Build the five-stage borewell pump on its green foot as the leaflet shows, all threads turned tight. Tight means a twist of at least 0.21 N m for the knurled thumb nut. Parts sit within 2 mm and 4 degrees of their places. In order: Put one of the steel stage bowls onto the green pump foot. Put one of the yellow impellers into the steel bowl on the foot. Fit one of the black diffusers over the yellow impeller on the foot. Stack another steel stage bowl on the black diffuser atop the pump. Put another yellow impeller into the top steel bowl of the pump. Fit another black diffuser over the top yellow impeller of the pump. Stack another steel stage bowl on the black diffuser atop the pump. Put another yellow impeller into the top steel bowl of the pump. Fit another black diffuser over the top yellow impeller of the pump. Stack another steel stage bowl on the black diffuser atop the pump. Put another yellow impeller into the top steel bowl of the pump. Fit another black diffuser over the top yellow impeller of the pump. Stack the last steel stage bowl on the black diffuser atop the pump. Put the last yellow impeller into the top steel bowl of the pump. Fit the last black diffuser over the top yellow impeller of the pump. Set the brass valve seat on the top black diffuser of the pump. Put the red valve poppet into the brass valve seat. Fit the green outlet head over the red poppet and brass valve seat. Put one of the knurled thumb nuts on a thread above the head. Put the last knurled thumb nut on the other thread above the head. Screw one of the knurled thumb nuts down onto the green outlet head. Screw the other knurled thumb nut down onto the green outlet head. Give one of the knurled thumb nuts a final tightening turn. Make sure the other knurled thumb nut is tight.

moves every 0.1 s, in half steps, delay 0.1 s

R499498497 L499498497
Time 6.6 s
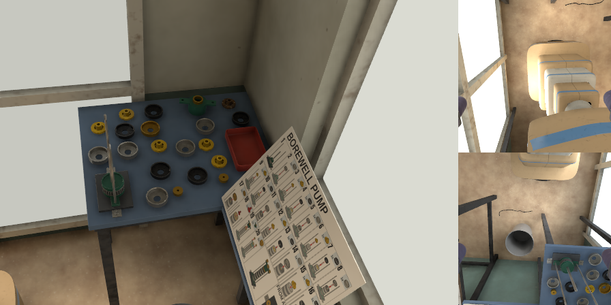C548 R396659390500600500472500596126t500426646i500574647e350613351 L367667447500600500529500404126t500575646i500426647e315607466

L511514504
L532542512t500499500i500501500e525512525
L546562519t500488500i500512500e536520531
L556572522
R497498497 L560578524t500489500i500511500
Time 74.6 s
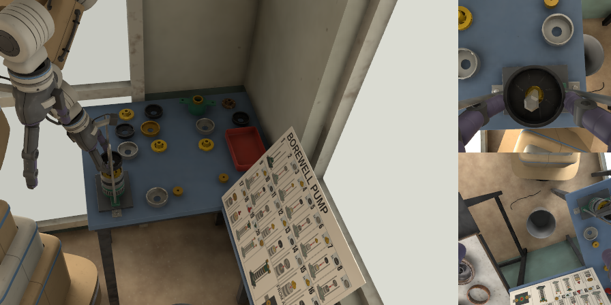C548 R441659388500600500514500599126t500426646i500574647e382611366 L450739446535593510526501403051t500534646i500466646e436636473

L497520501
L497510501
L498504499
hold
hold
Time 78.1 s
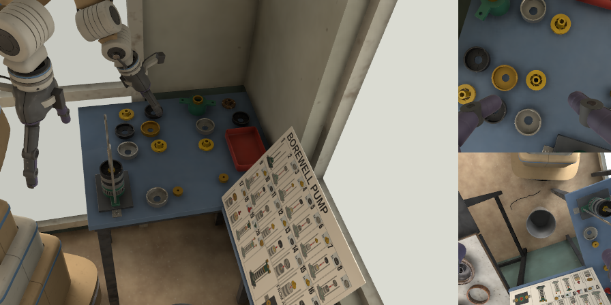C548 R441659388500600500514500599126t500426646i500574647e382611366 L476726489529593521558501418063t500540646i500460646e431639514

L565566538501492496500
L563564538499492496500e534570507
L563562538499490496500e534580507
L564566542501490498500e532582498
L563564540501490496500e529576488
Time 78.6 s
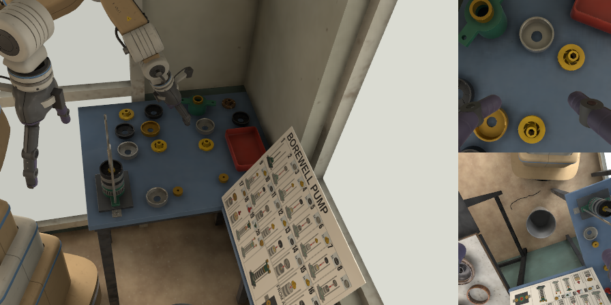C548 R441659388500600500514500599126t500426646i500574647e382611366 L494744500527593524565500424063t500540646i500460646e440657514

L558558536501492496500e525568481
L552550534501494496500e520560479
L542540533501494496500e518554478
L531528527499494496500e512542483
L515512513
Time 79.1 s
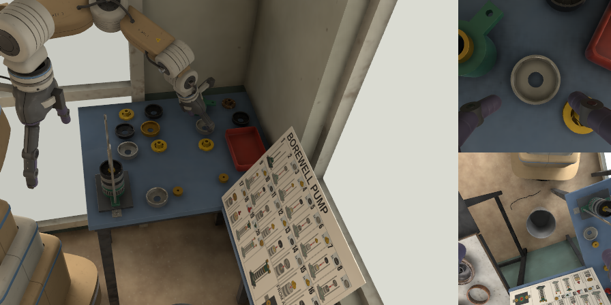C548 R441659388500600500514500599126t500426646i500574647e382611366 L508759511526593526571501429063t500540646i500460646e445672509

L502502501501500498500
hold
hold
hold
L498496499
L499504497
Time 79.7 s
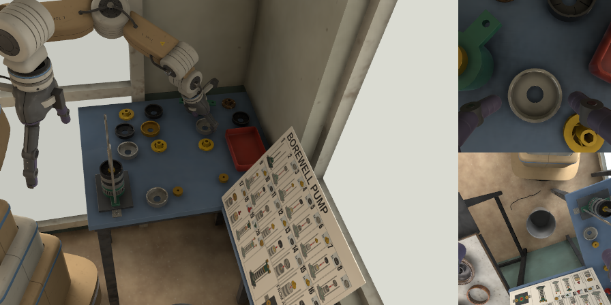C548 R441659388500600500514500599126t500426646i500574647e382611366 L510760512526593527571500430063t500540646i500460646e445672509

L499520497
L497524497t500495500i500505500
L499516497
L496508499t500495500i500505500
L496502499t500495500i500501500
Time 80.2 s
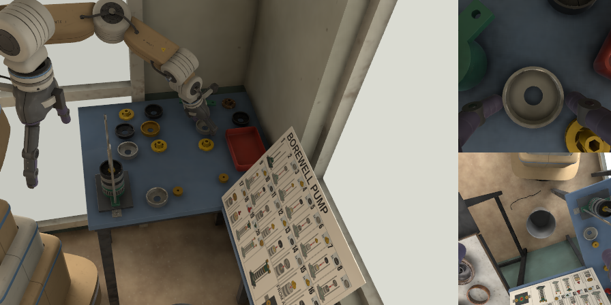C548 R441659388500600500514500599126t500426646i500574647e382611366 L510765512526593527571500430056t500536646i500464646e445676508

Lt500499500i500499500
Lt500496499i500507499
Lt500492498i500515497
Lt500488498i500520496
hold
Lt500487497i500519496
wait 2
L498482499
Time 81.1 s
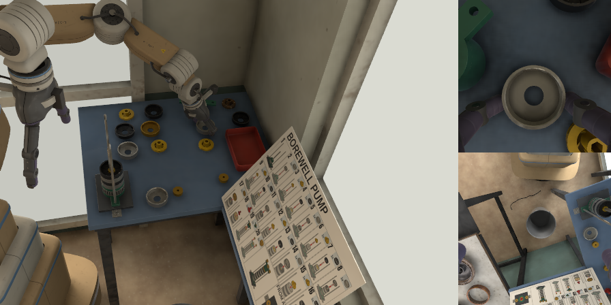C548 R441659388500600500514500599126t500426646i500574647e382611366 L510766512527593527571500430051t500533646i500466646e445676508

L493466496500502500500
L474454477500504500500
L456448456500508500500
L442438445500510500500
L438432440499510502500
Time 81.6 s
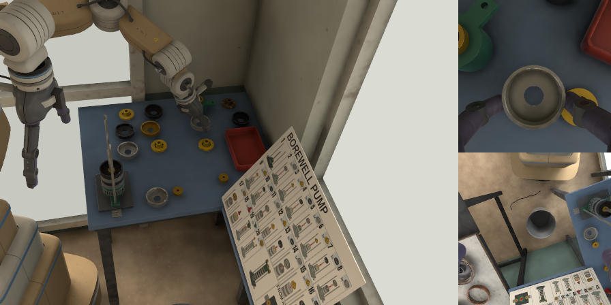C548 R441659388500600500514500599126t500426646i500574647e382611366 L502754504529592525567499426051t500533646i500466646e442667514

L438424440501512503500e489448501
L442422441501512503500e487430489
L442422445499510502500e483422482
L440418445499510502500e478418476
L440418445501512503500e472414470
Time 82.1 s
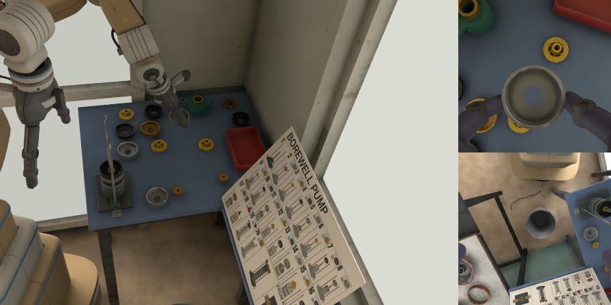C548 R441659388500600500514500599126t500426646i500574647e382611366 L487734489532592522558499419051t500533646i500466646e437648513

L442418445501512503500e467416466
L444420446499510502500e464426469
L442420445499510504500e461436470
L441422443501512504500e454434466
L441422443501512503500e452438465
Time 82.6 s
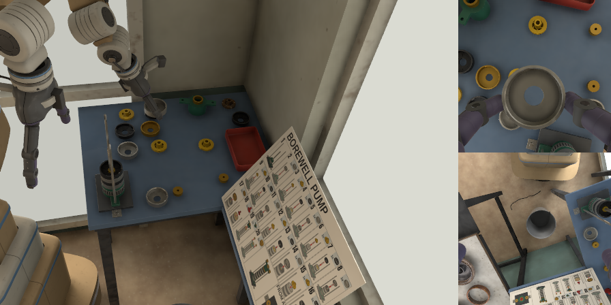C548 R441659388500600500514500599126t500426646i500574647e382612366 L472712474534592518549499413051t500533646i500466646e425627505

L440424440499512502500e457450469
L436428437499510502500e459458470
L433434434499510502500e459462465
L431444433501512503500e460466462
L431464433501512503500e471474461
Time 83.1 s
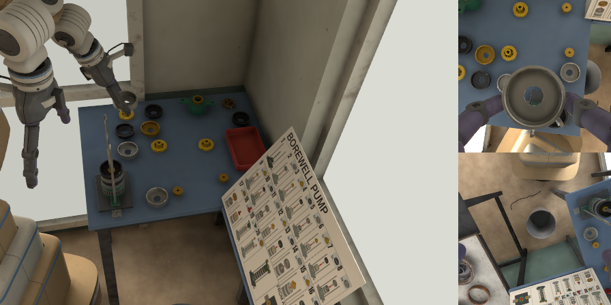C548 R441659388500600500514500599126t500426646i500574647e382612367 L455695458536592515539500408051t500533646i500466646e413615497

L438490438499510502500e485484461
L454522447499508502500
L473552462499508502500
L493576477499510502500
L506588489499510502500
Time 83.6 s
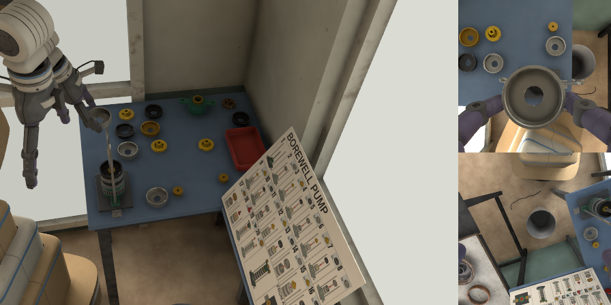C548 R441659388500600500514500599126t500426646i500574647e382611366 L446704446536592512531500405051t500533646i500466646e416616486

L511578499499510502500
L510556501498508499500
L504530501
hold
hold
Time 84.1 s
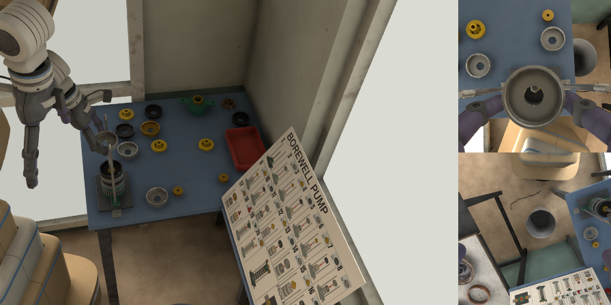C548 R441659388500600500514500599126t500426646i500574647e382611366 L448717446537593510526500403051t500533646i500466646e425622483

L498498499
hold
L504500499
L510508501e507506498
L506538500e520520485
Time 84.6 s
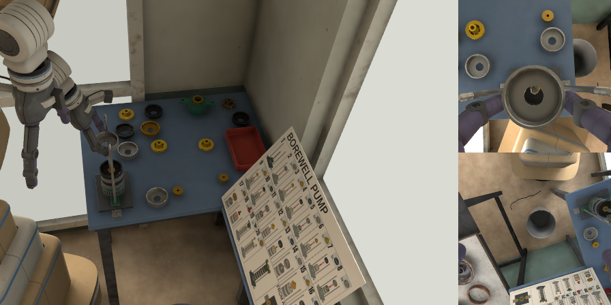C548 R441659388500600500514500599126t500426646i500574647e382611366 L449718446536593510526500403051t500533646i500466646e426623483

L501566498e537538470
L498578499e543550464
L498576499e540550467
L496554501
L496532501
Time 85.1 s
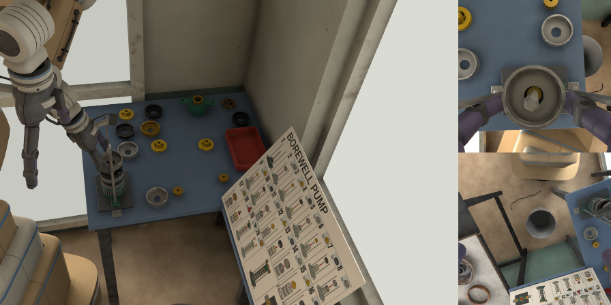C548 R441659387500600500514500599126t500426646i500574647e382611366 L450737446536593510526500403051t500533646i500466646e435634474

L497518501
L498510499
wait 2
L498498499t500491498i500514497
Lt500497500i500505500
Lt500501500i500499500
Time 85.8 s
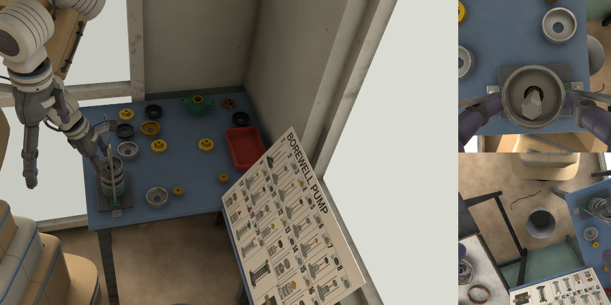C548 R441659388500600500514500599126t500426646i500574647e382611366 L450741446537593510526500403053t500535646i500465646e436637473

Lt500502500i500498500
Lt500501500
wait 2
L489492496
L478482495
L477452494
L478420495503498499500t500494500i500506500
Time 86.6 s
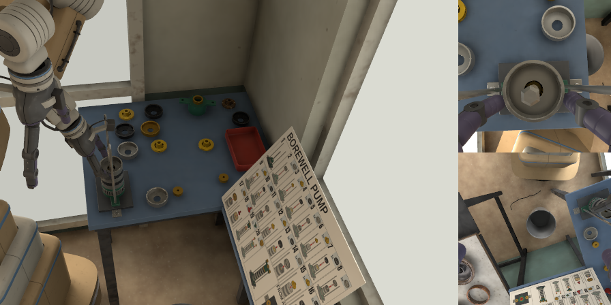C548 R441659388500600500514500599126t500426646i500574647e382611366 L447738445537593510526500403055t500535646i500464646e433633473

L480400496503496497500t500488500i500512500
L482392498501496496500t500488500e436432540
L487388502501496498500t500495500i500510500
L489390507501496498500t500496500i500504500
L498410514t500499500i500501500
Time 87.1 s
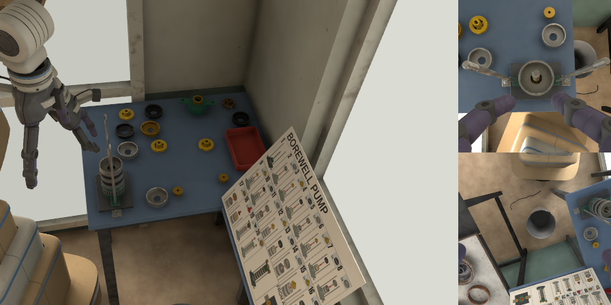C548 R441659388500600500514500599126t500426646i500574647e382611366 L443711445539591511529499404031t500524646i500476646e417616484

L509440524503498499500t500495499i500504499
L525476538503496499500t500499500i500502500
L538508552503496499500t500496499i500506499
L544536565503496497500t500501501i500499501e528524543
L548554573i500499501e536534545
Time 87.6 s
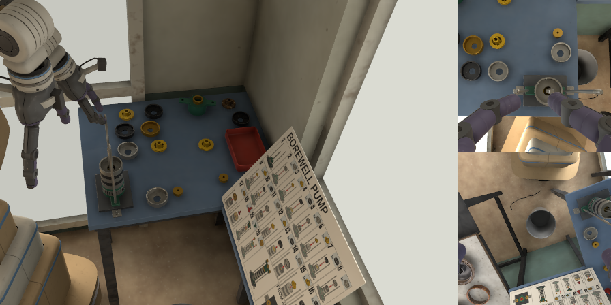C548 R441659388500600500514500599126t500426646i500574647e382612366 L450703456540591513531500405022t500520645i500481646e417617496

L545562569501498496500
L543570569502496494500t500501500
L541572566502496494500
L540572564502498494500
L539574561502498494500
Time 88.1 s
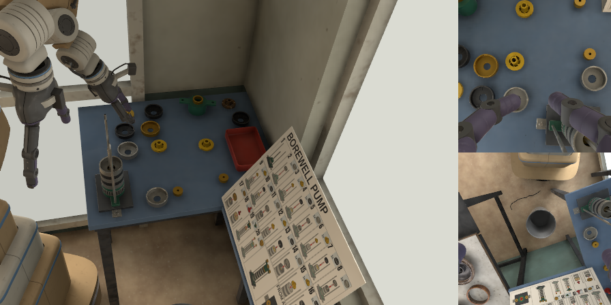C548 R441659388500600500514500599126t500426646i500574647e382611366 L463722475542590516534501406026t500522646i500479647e429632509

L538576557502496494500e530564537
L535582547502496494500e531566527
L531584535500496494500e532578523
L529588522500498494500e534590519
L525590514502498494500e532594511
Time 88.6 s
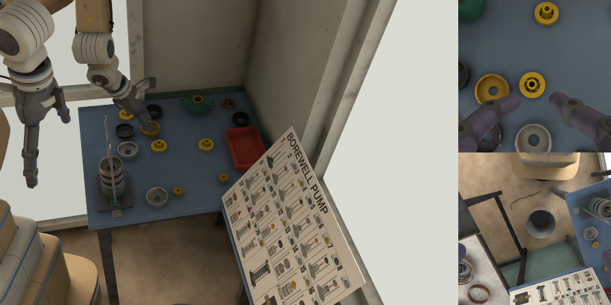C548 R441659388500600500514500599126t500426646i500574647e382611366 L473745488544588518537500407026t500522646i500479647e437652516

L518574508e520578509
L513554504501498496500e513564506
L506526500e504536506
L501506498499500497500
hold
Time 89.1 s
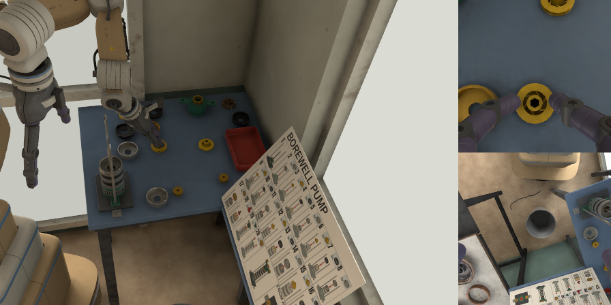C548 R441659388500600500514500599126t500426646i500574647e382611366 L477760490545587520538501408026t500522646i500479647e441665517

hold
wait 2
L497496497
L497496495
hold
hold
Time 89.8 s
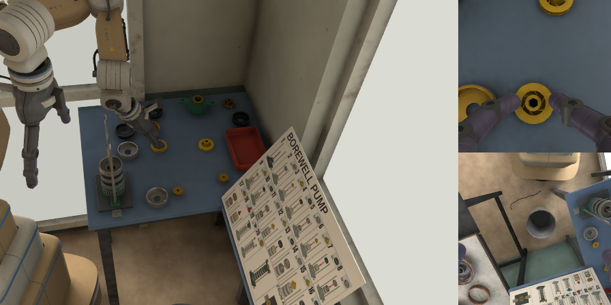C548 R441659388500600500514500599126t500426646i500574647e382611366 L477760490546587519538500408026t500522646i500479647e441665517

hold
L496506501
L495514503t500495500i500505500
L496516501
L496512499t500495500i500505500e501522504
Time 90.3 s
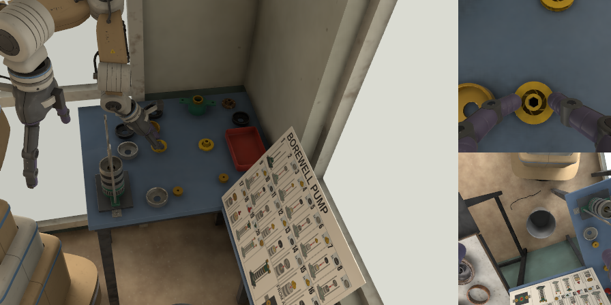C548 R441659388500600500514500599126t500426646i500574647e382611366 L477763490546587519538500408019t500518646i500482647e441667517

Lt500495500i500505500
L498498499t500495500i500505500
Lt500495500i500506500
Lt500498499i500504498
Lt500494497i500510496
Lt500490495i500515493
Lt500491496
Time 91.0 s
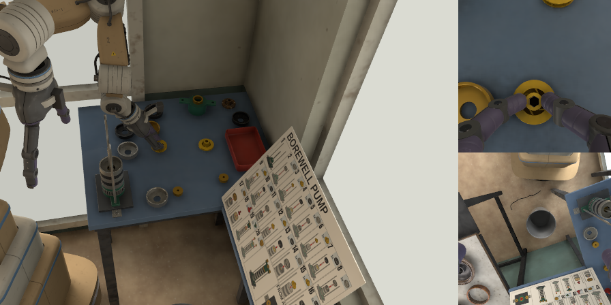C548 R441659388500600500514500599126t500426646i500574647e382612366 L477764490546587519538500408010t500513646i500486646e441669518

Lt500495498i500509497
L496494499t500496499i500507498
L496484499
L497468497i500507497
L489446494t500495498
L480424491
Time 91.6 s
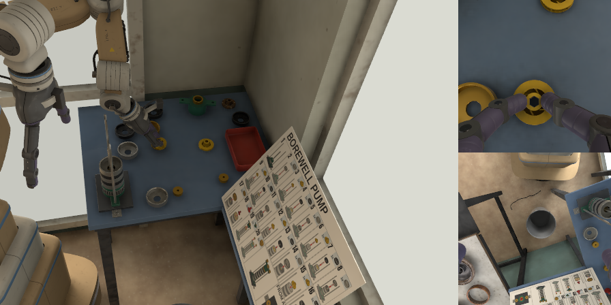C548 R441659388500600500514500599126t500426646i500574647e382612366 L476758490546587519538500408011t500514646i500486646e440665518

L475410487500502500500i500508497e484432497
L471402486t500494497i500510496e477408488
L471400486502502501500t500493497i500511496e467400485
L470400488502502501500t500492497i500513495e457408490
L470398488t500491496i500514494e446410493
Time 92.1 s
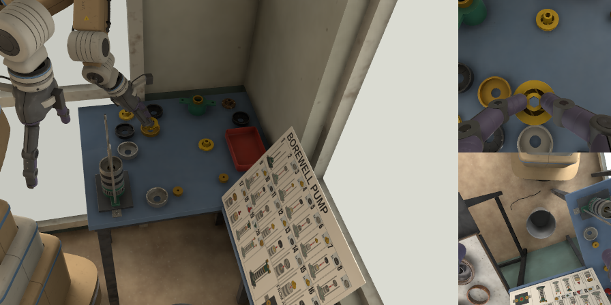C548 R441659388500600500514500599126t500426646i500574647e382612366 L469733487547586518536499407010t500513646i500486646e432642517

L469398486501502503500t500490496i500516494e441418495
L467402479501502503500e445434495
L467406472e448444491
L466416455500502500500e456446473
L462428435e464448455
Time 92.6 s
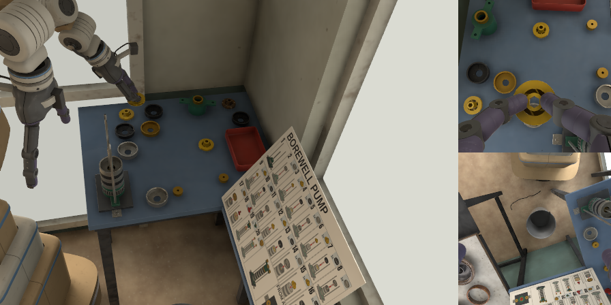C548 R441659388500600500514500599126t500426646i500574647e382611366 L461708480548586517534499406010t500513646i500487646e416624514

L460444422501502503500e476454438
L462456412501504503500e482460427
L463466406
L463476406499502502500
L464488410499502502500
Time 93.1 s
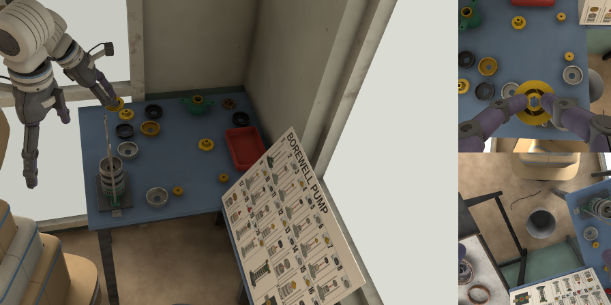C548 R441659388500600500514500599126t500426646i500574647e382611367 L451697458548586516532500405010t500513646i500487646e411613494

L467500420
L478518446498502499500
L490536472498504499500t500491497i500513495e516510463
L505558491t500492497i500511495e532520473
L514572502t500493497i500510496e547532473
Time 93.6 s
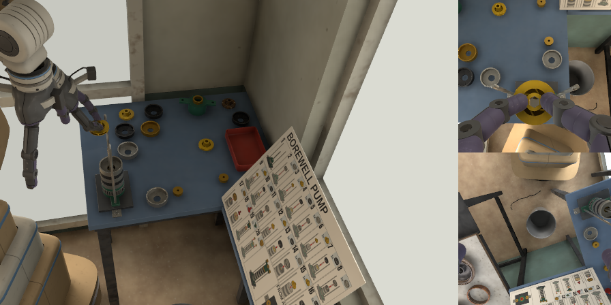C548 R441659388500600500514500599126t500426646i500574647e382612367 L447705445548586515530500405010t500513646i500487646e414614479

L515566505499502502500t500492497i500511496e547532480
L513546504t500491496i500513494
L508524502t500490496i500515494
Lt500491496i500513494
Lt500495498i500508497
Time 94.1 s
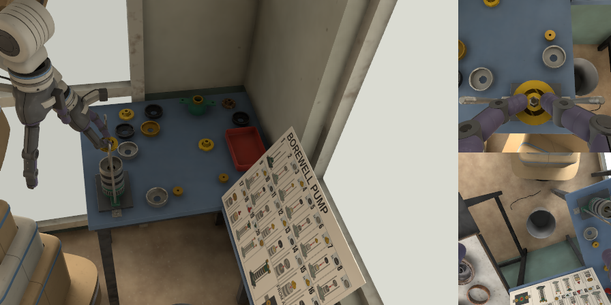C548 R441659388500600500514500599126t500426646i500574647e382611366 L451716446547587515530500405010t500513646i500487646e421620475

Li500506498
hold
Lt500495498
L497498501i500507497
hold
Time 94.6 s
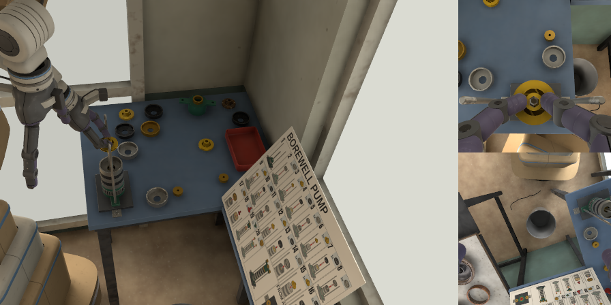C548 R441659388500600500514500599126t500426646i500574647e382611366 L451716446547587515530500404011t500513646i500486647e421620475

hold
hold
L497502501
L499508502
L500510500
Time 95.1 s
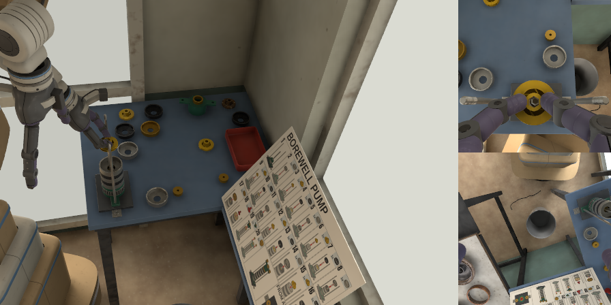C548 R441659388500600500514500599126t500426646i500574647e382611366 L451717446547587515530500404011t500513646i500486646e422620476

L498510499
L496512499
L496512499501502498500
L498506499
L497500501500500500500i500507498
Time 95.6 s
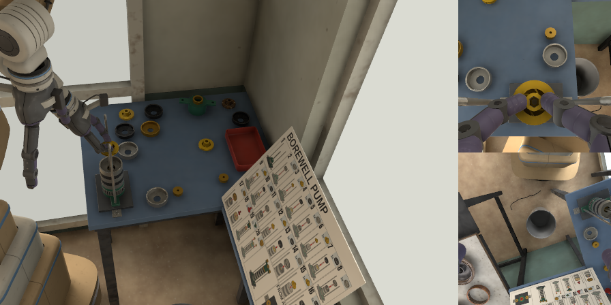C548 R441659388500600500514500599126t500426646i500574647e382611366 L451720446548586515529500404011t500513646i500486646e424622473

hold
hold
L498498499
hold
L498512499
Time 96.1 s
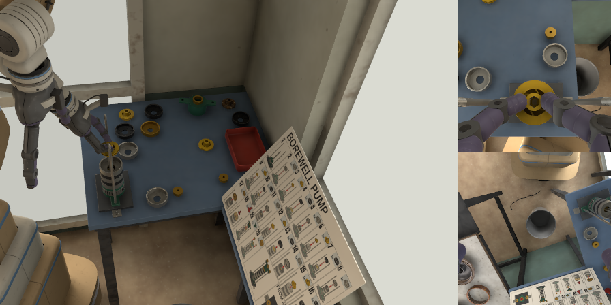C548 R441659388500600500514500599126t500426646i500574647e382611366 L451721446548587515529500404011t500514646i500486647e424622473

L498536499
L498552499
L498556499
L497548501t500494498i500509497
L497536501t500495498i500507497
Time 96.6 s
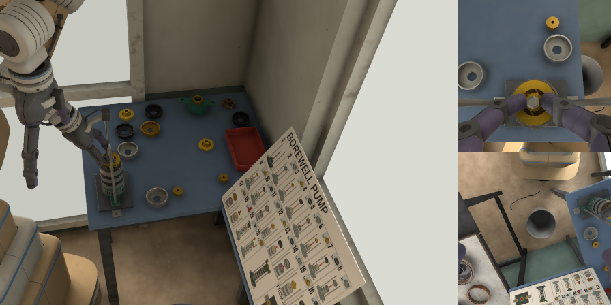C548 R441659387500600500514500599126t500426646i500574647e382611366 L451732446548587515529500404011t500513646i500486647e429629467

L497524501
L498514499
L498506499i500507498
hold
hold
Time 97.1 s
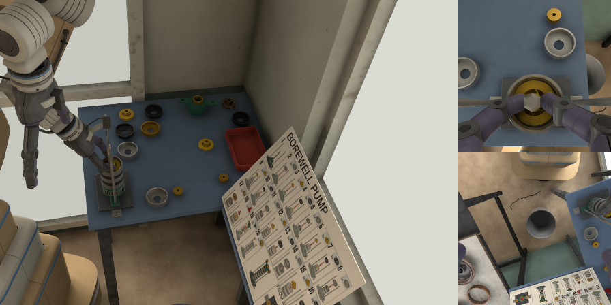C548 R441659388500600500514500599126t500426646i500574647e382611366 L451738446548587515529500404011t500514646i500486646e432635464

Lt500496499i500506498
Lt500499499i500502499
Lt500501500i500499500
Lt500503500i500497500
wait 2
L497484501
L494468500500498500500i500499500e483474513
L481450494499490502500t500501500e469460511
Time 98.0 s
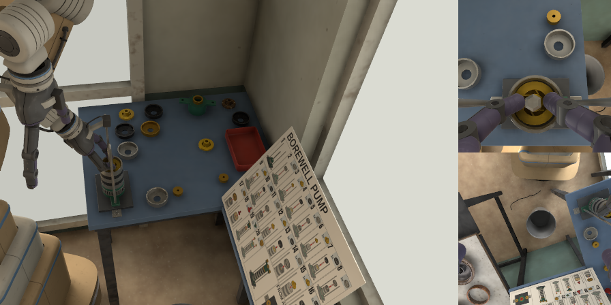C548 R441659388500600500514500599126t500426646i500574647e382611366 L451735446548587515530500404017t500516646i500483646e431632465

L468430489499482502500
L468412489499476504500t500501500
L475404492499474504500t500507500i500494500
L483398494499472504500t500519500i500482500
L489396496498472506500t500522500i500478500
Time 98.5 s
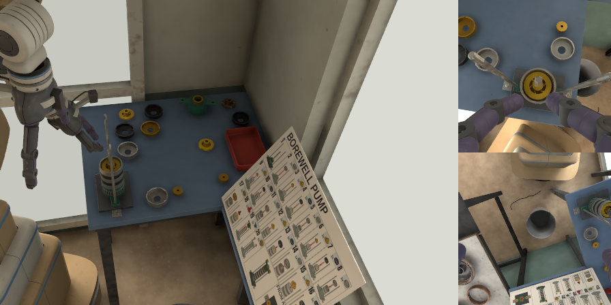C548 R441659388500600500514500599126t500426646i500574647e382611366 L444712445542588523549499413032t500525646i500477647e418618472

L494396500498472506500e448464523
L498408506499474504500t500507500e443466513
L502436520499480502500i500497500e451474514
L503466535499484502500e476486522
L506498552499482502500e506500533
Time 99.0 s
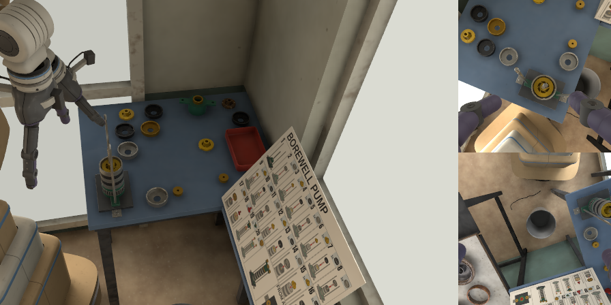C548 R441659387500600500514500599126t500426646i500574647e382611366 L444692449533590529566500425064t500541646i500460647e405610479

L507528563499478502500e527512538
L509552570497474503500e541520543
L507564570497474503500
L505570567497474501500
L506576565497472501500
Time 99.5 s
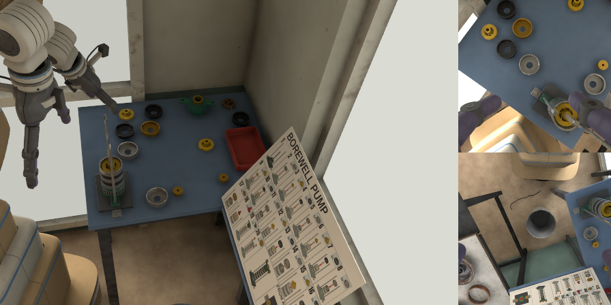C548 R441659388500600500514500599126t500426646i500574647e382611366 L447707468523592533582500442064t500541646i500460647e416616490

L505576563497474501500
L505576563497474501500
L505576561497478501500
L505578561498486499500
L503578560498494499500
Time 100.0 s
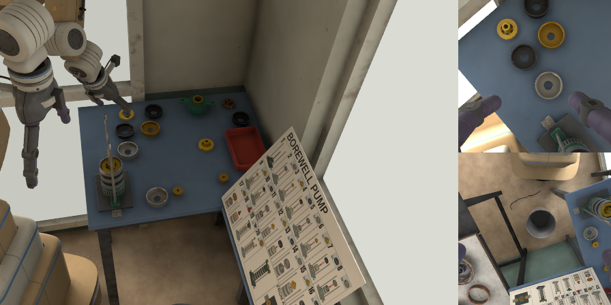C548 R441659388500600500514500599126t500426646i500574647e382611366 L449729485514593534592500461064t500541646i500460647e430630501

L503578560
L504580558501500498500
L505578554
L503570537
L500562519
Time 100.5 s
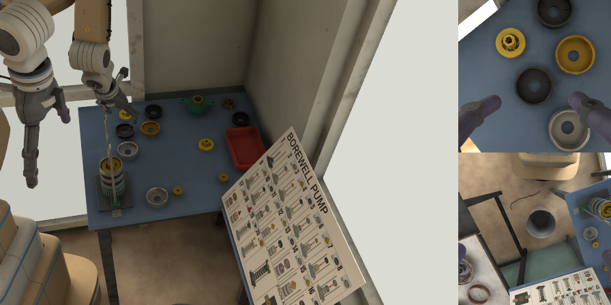C548 R441659388500600500514500599126t500426646i500574647e382611366 L450751500513593534593500462064t500541646i500460647e437648511

L500552506
L500544500e517552506
L499524497e510536503
Le503514503
hold
